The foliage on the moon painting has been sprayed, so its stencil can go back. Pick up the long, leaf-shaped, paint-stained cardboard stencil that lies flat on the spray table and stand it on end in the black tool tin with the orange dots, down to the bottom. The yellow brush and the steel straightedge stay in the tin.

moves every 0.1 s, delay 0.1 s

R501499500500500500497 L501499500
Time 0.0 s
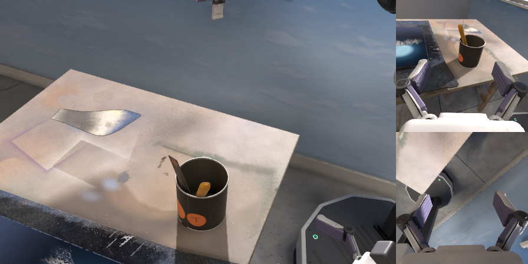C542 R507603478500600500465500594096e571512508 L537625330429514569569494572096e607545296

R498501499
R494504498499500501488
R486510495498499502500
R478516491498499504488
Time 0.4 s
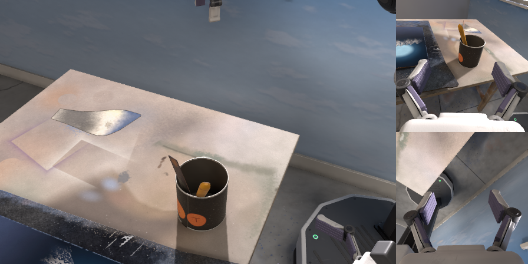C542 R505604478500600499465501594084e570513507 L537625330429514569569494572096e607545296

R469523488497498505500
R463528486497498506486
R459531485496498507500
R458532484496498507486
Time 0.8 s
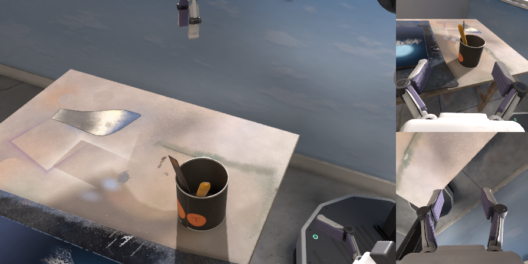C542 R492614473494600496463502593060e561517500 L537625330429514569569494572096e607545296

R458532484496498508500
R458532484496498508485
R459531484496498509500
R458532484496498509485
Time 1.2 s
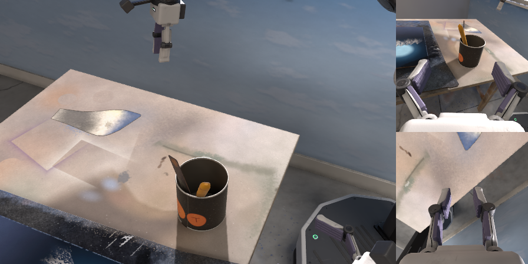C542 R474627466485598490460503592034e548528490 L537625330429514569569494572096e607545296

R458533484496498510500
R459534485496498510496
R460535484496498510500
R460534484496499511500
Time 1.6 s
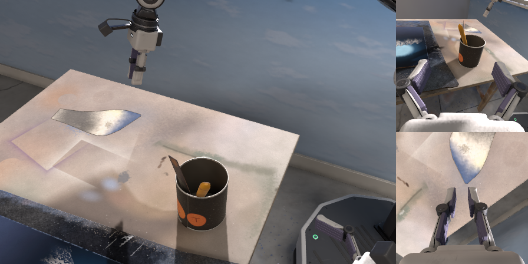C542 R458641459475596485457503590020e537542481 L537625330429514569569494572096e607545296

R460535483496499511500
R461534484496499512500
R465532485497498511500
R469528487497498511500
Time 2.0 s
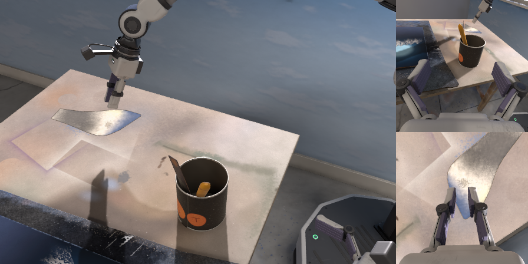C542 R442655452463590479455502589020e530561473 L537625330429514569569494572096e607545296

R477522490497499509500
R485515493497500507500
R493507496498500505500
R498502498
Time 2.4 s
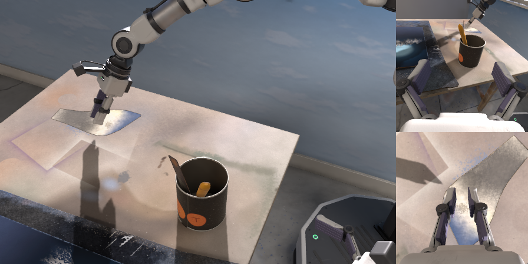C542 R433663448454586476454501589020e527577469 L537625330429514569569494572096e607545296

hold
hold
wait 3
R503497501
hold
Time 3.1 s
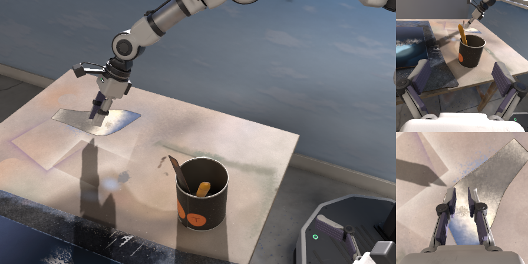C542 R432664448453585475454500589020e527579469 L537625330429514569569494572096e607545296

hold
hold
hold
R501501500
R501503500
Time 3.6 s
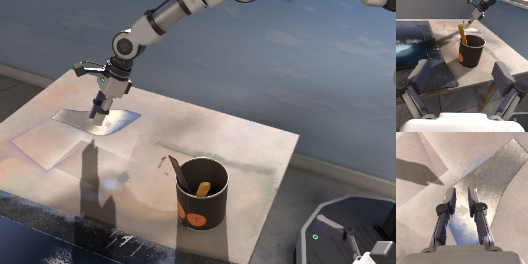C542 R433663448453585475454500589020e527578469 L537625330429514569569494572096e607545296

R501504500
R500504501
R500504501
R501504501
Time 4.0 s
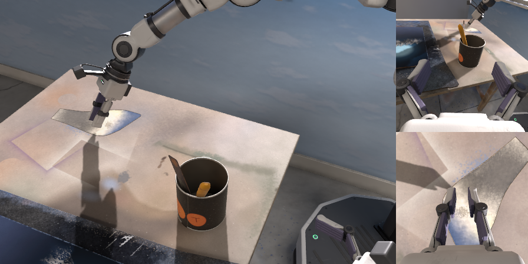C542 R432666448453585475454500589020e527581469 L537625330429514569569494572096e607545296

R501504500
R502505500
R502505500
R502505501
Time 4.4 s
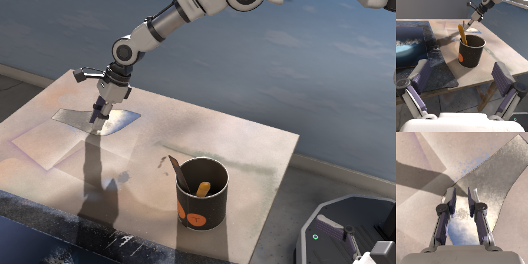C542 R432668448453585475454500589020e527583469 L537625330429514569569494572096e607545296

R502505501
R502499501
hold
hold
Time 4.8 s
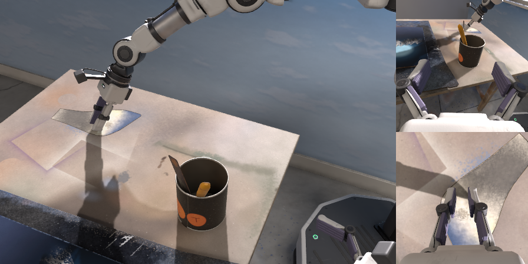C542 R432668448453585475454500589020e527584469 L537625329429514569569494572096e607545296

hold
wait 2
R502501500
R502503501
R503503504
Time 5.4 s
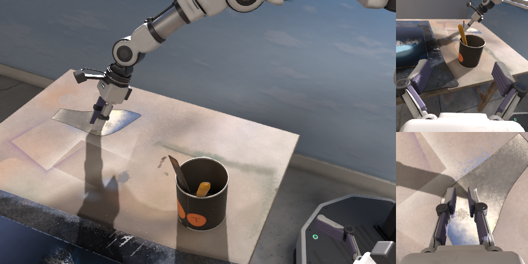C542 R432668448453585475454500589020e527583469 L537625330429514569569494572096e607545296

R506503509
R510503518501500499500
R514504525
R516504530
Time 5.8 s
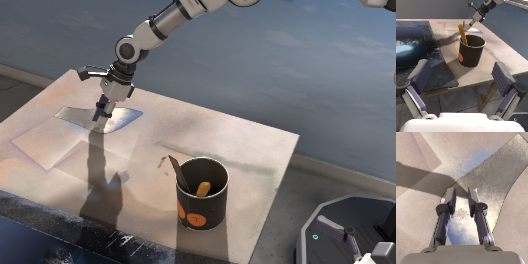C542 R434668452453585476454500589020e527581471 L537625329429514569569494572096e607545296

R517504532
R518504534
R518504533
R517504531
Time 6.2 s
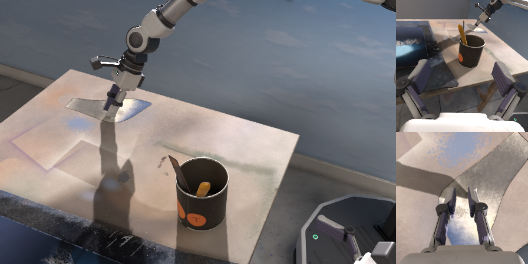C542 R440668466453585475454500589020e527572482 L537625329429514569569494572096e607545296

R515504528
R512503522
R509502516
hold
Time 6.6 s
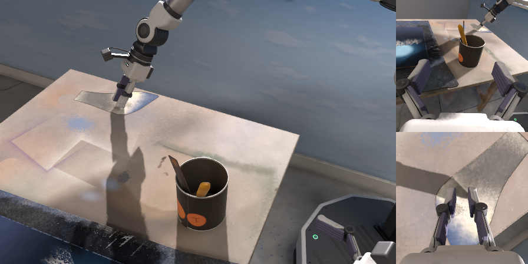C542 R444668474453585475454500589020e529569488 L537625330429514569569494572096e607545296

R504501504
hold
R502501501
hold
R502502502
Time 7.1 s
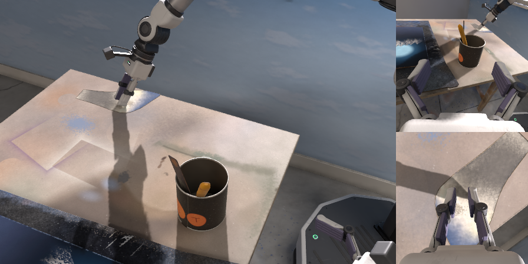C542 R445668475453585476454500589020e529568490 L537625330429514569569494572096e607545296

R504504505
R506505511
R509505517
R511505521
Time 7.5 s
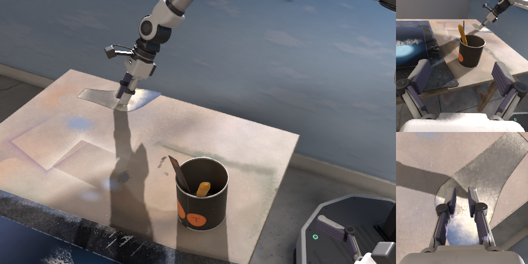C542 R446668477453585476454500589020e529568491 L537625329429514569569494572096e607545296

R512505523
R511504521
R509503516
R506503510
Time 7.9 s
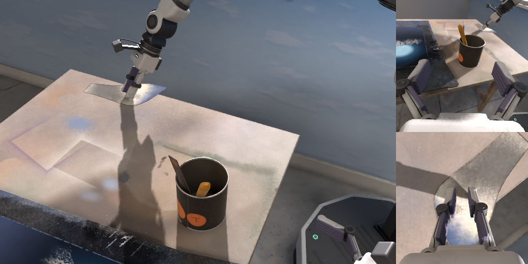C542 R449668485453585475454500589020e531567498 L537625330429514569569494572096e607545296

hold
R502502502500500500500
hold
hold
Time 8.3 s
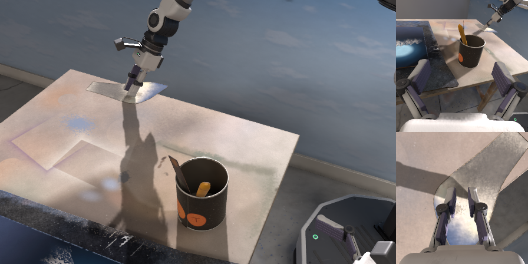C542 R450668487453584475454500589020e532566500 L537625330429514569569494572096e607545296

R501495501501500500505
R502489501500500499506
R503484501498501499500
R506484500496501499500
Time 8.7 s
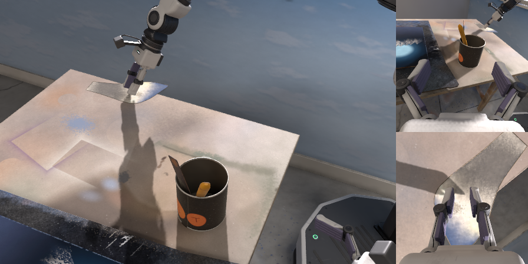C542 R450666487453585475454501589026e532565501 L537625330429514569569494572096e607545296

R510485500492502498500
R513487500489503497504
R517488500485503496500
R519490500483503496500
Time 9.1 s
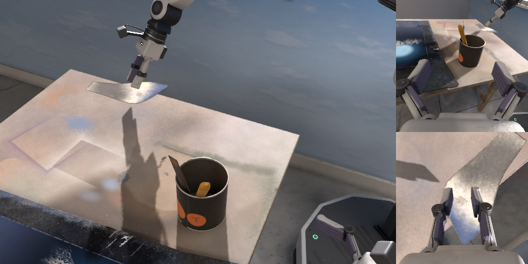C542 R454660487455583467457513590030e535560506 L537625330429514569569494572096e607545296

R521492499481503495500
R521493499481503494505
R523496499481502494500
R523498500481503495500
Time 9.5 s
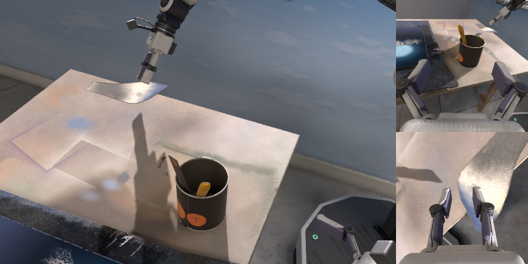C542 R462658487459575449463538585035e539560516 L537625330429514569569494572096e607545296

R523499500481503495500
R522499501481504495504
R521500501481504495500
R521500501481504496503
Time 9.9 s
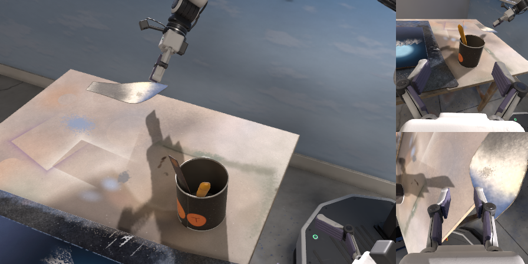C542 R471658487461561431472564572039e544564527 L537625330429514569569494572096e607545296

R521501500481504496500
R521503500481505496500
R521505500481505496500
R521507502481504497503
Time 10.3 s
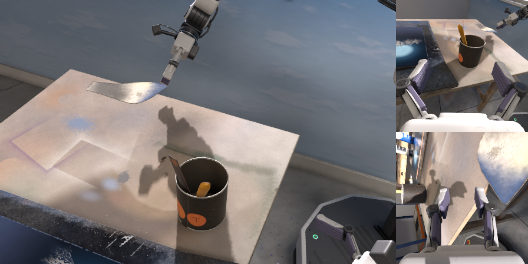C542 R478659488459546421480580556042e546569532 L537625330429514569569494572096e607545296

R521510503481504496500
R520512505481504495500
R516514506482505495500
R511515507482506495500
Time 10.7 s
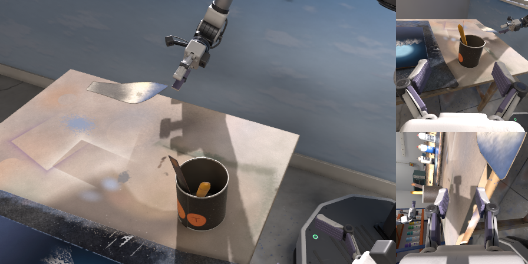C542 R486663490456526414488593534045e546577533 L537625330429514569569494572096e607545296

R503515506483507495500
R497515504483508495500
R492514501485508496500
R489511499487507498500
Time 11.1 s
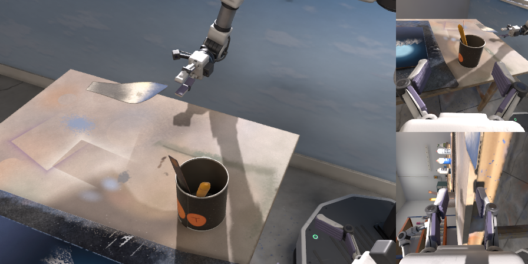C542 R486670492449509414498599512045e541590527 L537625330429514569569494572096e607545296

R490507498491506499500
R494504497494504500500
R498501498
R500500499499501500500
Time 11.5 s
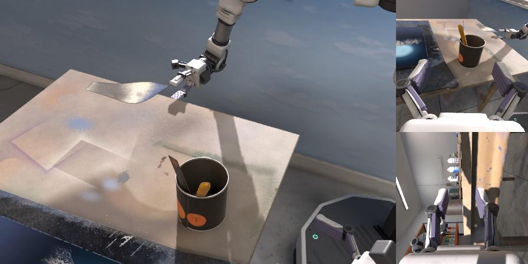C542 R483673491444500417500600500045e538600519 L537625330429514569569494572096e607545296

hold
hold
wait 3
R500498499
hold
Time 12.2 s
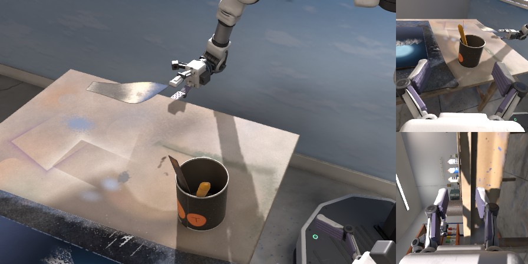C542 R482673491443500418500600500045e538600519 L537625330429514569569494572096e607545296

hold
hold
R498499501500500500489
R493498502500500500478
R486498505
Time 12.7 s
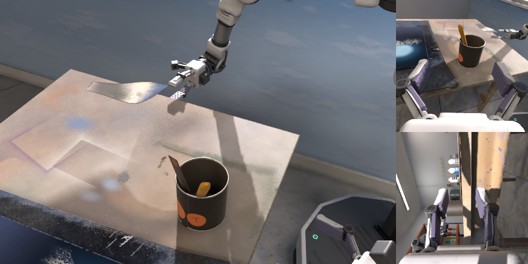C542 R482673491443500418500600500044e537601518 L537625330429514569569494572096e607545296

R481498507500500500490
R478499509
R477498508
R483498506
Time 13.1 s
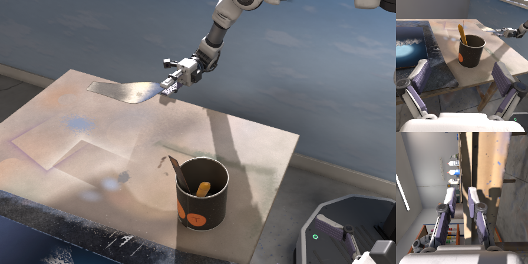C542 R474673494444500417500600500020e537605516 L537625330429514569569494572096e607545296

R489498504
hold
hold
hold
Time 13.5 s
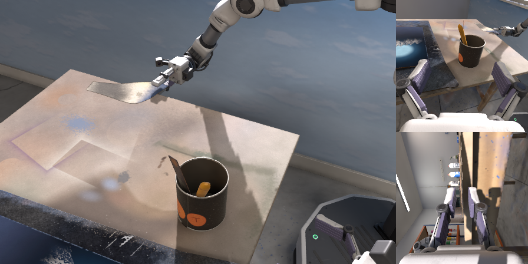C542 R469673496444500417500600500020e538609515 L537625330429514569569494572096e607545296

R501498500500501500480
hold
hold
R501499499
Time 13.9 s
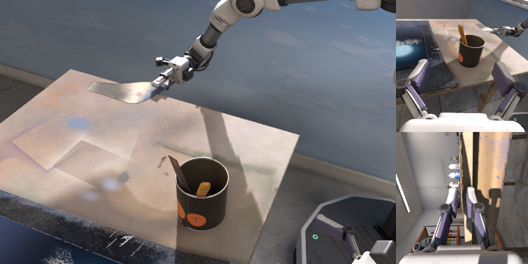C542 R469673496443500418500600500004e537608515 L537625330429514569569494572096e607545296

hold
hold
hold
R502490500
R501481499
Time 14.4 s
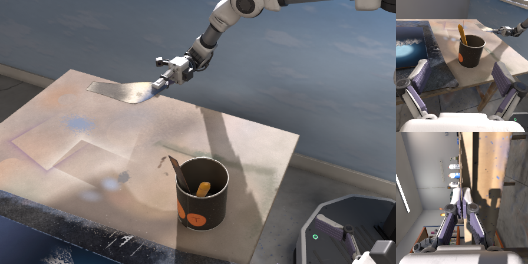C542 R469673496443500418500600500000e537608515 L537625330429514569569494572096e607545296

R501474496500499499500
R500474491499497497500
R499473484498495493500
R499471477497494490500
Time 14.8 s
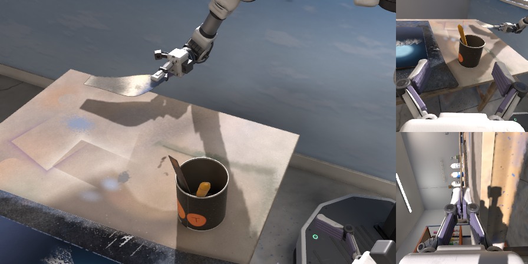C542 R468664494444501417504600499000e537598518 L537625330429514569569494572096e607545296

R500465469497492488500
R502459464497491486500
R503455462497490485500
R504454462497491484500
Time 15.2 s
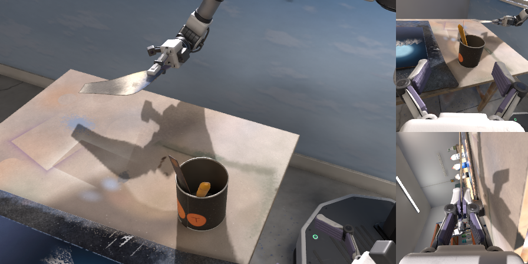C542 R468650481454507412522598496000e537583519 L537625330429514569569494572096e607545296

R505455462497492485500
R505455462498492485500
R506455462498493485500
R507454462499493484500
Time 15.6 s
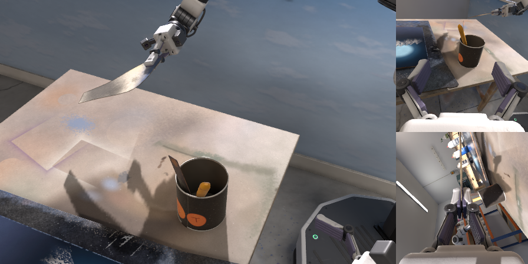C542 R470631464467513407545589497000e539563518 L537625330429514569569494572096e607545296

R509455462499494484500
R510455462499493484500
R510456463499493484500
R511455463500493484500
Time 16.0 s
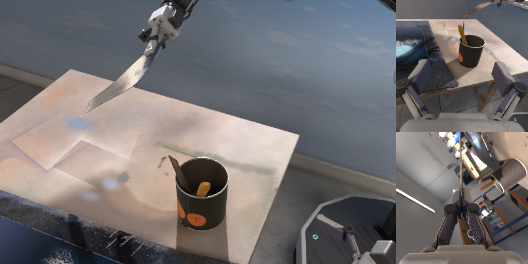C542 R473615451477518404561579501000e541552514 L537625330429514569569494572096e607545296

R513455463500494485500
R514456464500494485500
R514455464499495485500
R514456465499495486500
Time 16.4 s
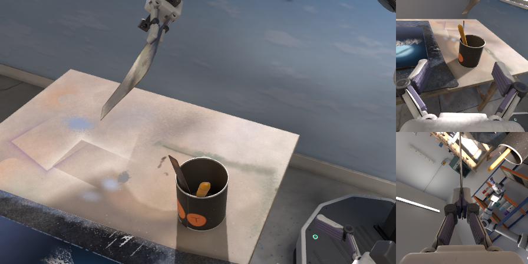C542 R478598436490523403577563507000e545539505 L537625330429514569569494572096e607545296

R515456465499495486500
R516456464500495485500
R517459462500495484500
R519462460500496483500
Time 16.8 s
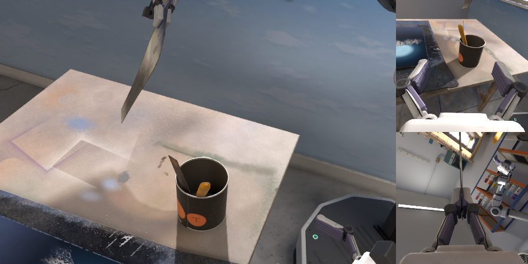C542 R485579420503525403589544514000e550526491 L537625330429514569569494572096e607545296

R519471461501496482500
R520479462503495481500
R519488464505495482500
R519495466506496483500
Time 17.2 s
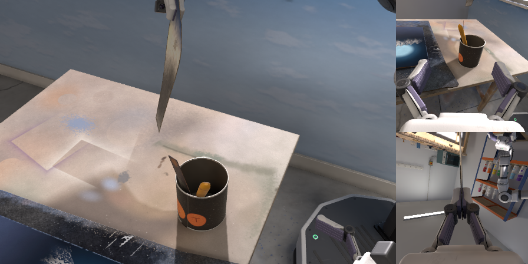C542 R491570406514527405595522520000e552521480 L537625330429514569569494572096e607545296

R517500471506496485500
R515502477505497487500
R511502485504498491500
R508501491502499494500
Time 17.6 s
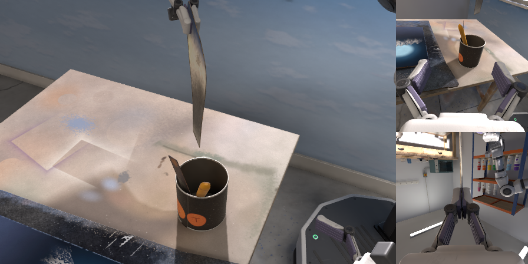C542 R498570395524531408597501525000e554520468 L537625329429514569569494572096e607545296

R505500496501499497500
hold
hold
hold
hold
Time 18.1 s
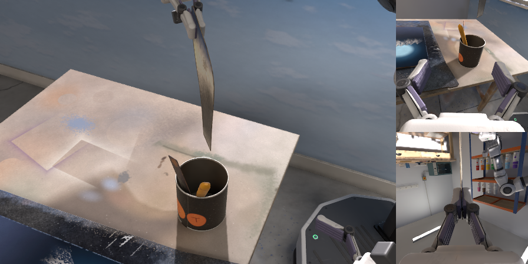C542 R499570393526532409596497527000e554521465 L537625329429514569569494572096e607545296

hold
R501500502
hold
R501500502
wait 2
R501505501
R501513501
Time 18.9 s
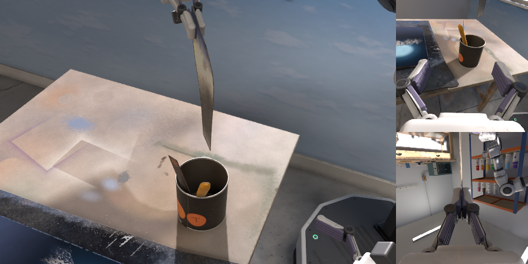C542 R499571393526532409596497527000e554521465 L537625329429514569569494572096e607545296

R501525501
R501535501499500499500
R502542501
R502545501
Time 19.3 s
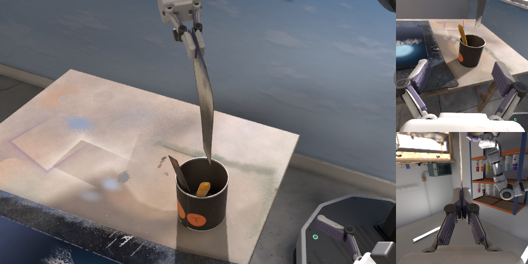C542 R499582393527531409596496527000e551524464 L537625329429514569569494572096e607545296

R502541501
R502537501
R503535502
R502534502
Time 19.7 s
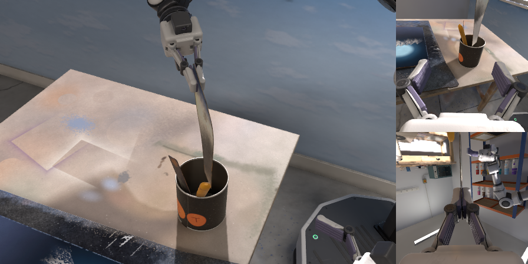C542 R499599393527530409596496527000e545532462 L537625329429514569569494572096e607545296

R502533501
R502532501
R502529501
R502525501
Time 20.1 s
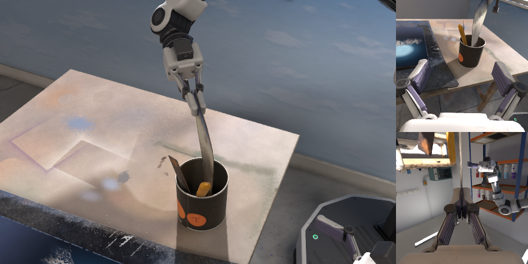C542 R500614393527530409596496527000e539541461 L537625329429514569569494572096e607545296

R502519501
R502514501
R501508501
R501504501
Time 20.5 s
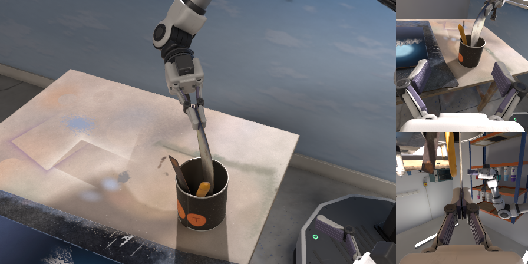C542 R500620393527531409596496527000e537545460 L537625329429514569569494572096e607545296

hold
hold
hold
R501499501500500500530
hold
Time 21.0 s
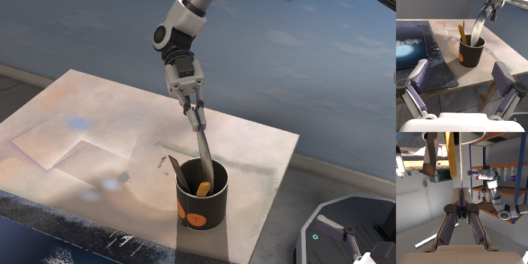C542 R500621393526531409596496527000e537546460 L537625329429514569569494572096e607545296

hold
hold
hold
hold
